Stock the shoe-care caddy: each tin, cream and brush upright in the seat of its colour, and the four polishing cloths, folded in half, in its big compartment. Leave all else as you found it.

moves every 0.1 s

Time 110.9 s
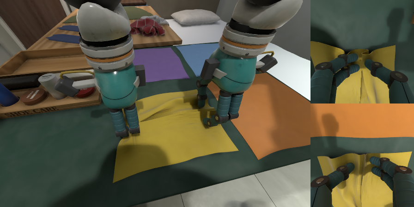C548 R531559297500600500520500402031t500476645i512523647m488526647e600471295 L485559290500600500481500598010t500513644i512484645m488488645e419467277 E488548

Rm500500501
hold
Rm500499501
Rm500498501
hold
Rm500498500
Rm500498500
hold
Rm500497500
Ri500505501m500497499
hold
Rm500496499
Ri500505501
Ri500504501
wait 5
Ri500503501
hold
hold
hold
hold
Ri500503502
hold
Ri500502502
hold
Rm500501500
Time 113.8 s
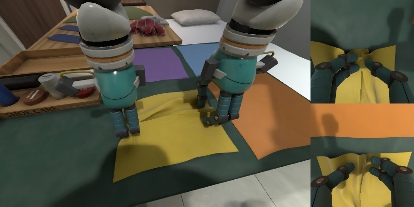C548 R531559297501600500520499402030t500476645i512523647m488522646e600471295 L485559290500600500481500598010t500513644i512484645m488488645e419467277 E488548

hold
Ri500502501
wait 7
Ri500501501
hold
hold
hold
hold
Ri500501500
hold
hold
hold
Rm500501500
Ri500500501
hold
Rm500501501
hold
hold
Ri500500501m500502501
hold
hold
hold
hold
hold
Ri500499501
Rm500503500
hold
hold
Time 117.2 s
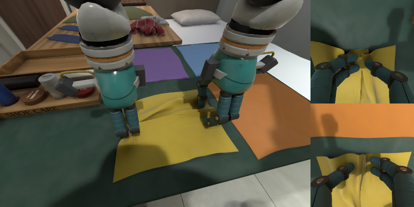C548 R531559297501600499520499402030t500476645i512523647m488524647e600471295 L485559290500600500481500598010t500513644i512484645m488488645e419467277 E488548

hold
hold
Rm500500501
hold
Rm500499500
hold
hold
Rm500499500
hold
hold
hold
Rm500498500
hold
Ri500501500
hold
hold
Rm500498499
hold
Rm500497499
hold
Rm500499500
Rm500501501
Ri500500501
hold
hold
hold
Rm500502500
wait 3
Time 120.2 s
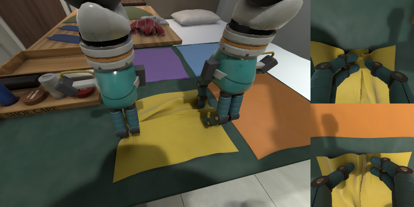C548 R531559297501600499520499402030t500476645i512523647m488523647e600471295 L485559290500600500481500598010t500513644i512484645m488488645e419467277 E488548

Rm500502501
hold
Ri500499501
hold
hold
hold
hold
hold
hold
hold
hold
hold
hold
hold
Rm500502500
hold
hold
hold
hold
hold
hold
Rm500500501
hold
hold
Ri500499500
hold
Rm500500499
hold
hold
R500502501
R500501501
Rm500500501
hold
hold
hold
hold
Rm500499500
hold
hold
hold
hold
hold
hold
Rm500499499
hold
hold
hold
hold
Rm500501501
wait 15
Rm500501500
hold
hold
hold
hold
hold
Rt500507501i500494501m500494501
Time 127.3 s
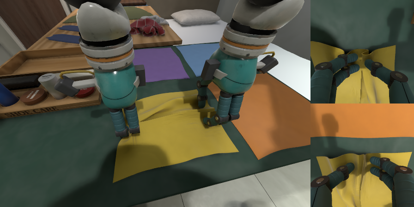C548 R531559297500600500520500402030t500476645i512523647m488523647e600471295 L485559290500600500481500598010t500513644i512484645m488488645e419467277 E488548

hold
Rt500508501i500494501m500494501
Rt500509499i500492499m500492499
Rt500508499i500492499m500491499
